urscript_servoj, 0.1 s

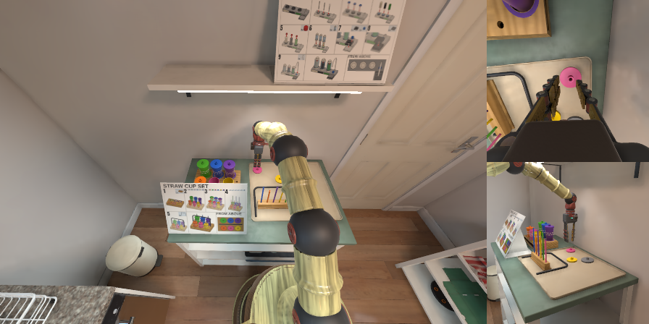R joints -8 47 20 55 0 59 -80, 789 104 98, -1 0 -100, 100 -4 -1, 37. Torso joints 276. Base. Camera 62 193 916, 66 0 -75, 1 -100 0
servoj([-0.1350, 0.8193, 0.3420, 0.9575, 0.0003, 1.0238, -1.3964])
rq_move(184)
set_torso([0.276])
set_base([0.000, 0.000, 0.0000])

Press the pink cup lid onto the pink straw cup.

servoj([-0.1248, 0.8478, 0.3386, 0.9358, -0.0043, 1.0113, -1.4031])
set_base([0.000, 0.000, -0.0001])
